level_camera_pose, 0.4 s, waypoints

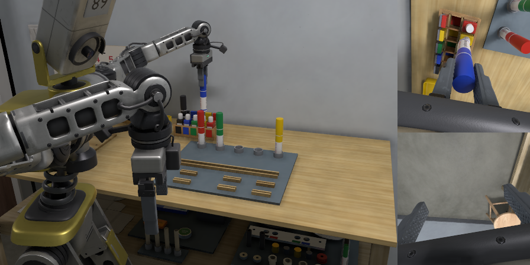R -86 397 629, 0 100 0, 6 0 100, 110. L 0 469 1644, 0 100 -1, -36 0 -93, 26. Base. Camera 1524, -1 38 92, 100 4 0
R478599407500600500506500600110 L500617661500600499464500407026 B500500500

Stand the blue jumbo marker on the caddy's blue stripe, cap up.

L487623674501600500463500407017
